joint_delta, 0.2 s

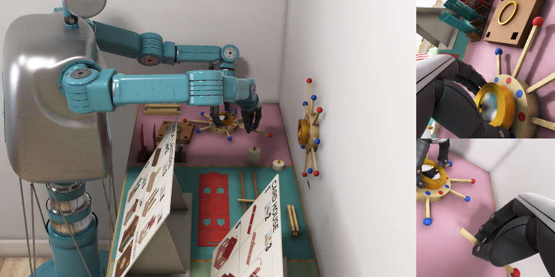R joints 105 25 -120 81 90 -26 18, 597 -76 93, 0 3 -100, 74 68 2, 0, tips 15 40 124, 21 55 125, 4 56 125. L joints 70 6 -38 32 75 -97 -126, 568 102 38, 17 -20 -97, 72 69 -1, 62, tips 14 -8 124, 20 -85 125, 4 -84 125. Torso joints 287. Base. Camera -51 -1600 1067, 27 81 -52, 95 -31 1

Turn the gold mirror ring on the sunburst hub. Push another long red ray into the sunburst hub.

R483413476461313509771499t502520492i499488495m500493497 L497496496490494511493486t502477498i500515499m501508499 B500500500
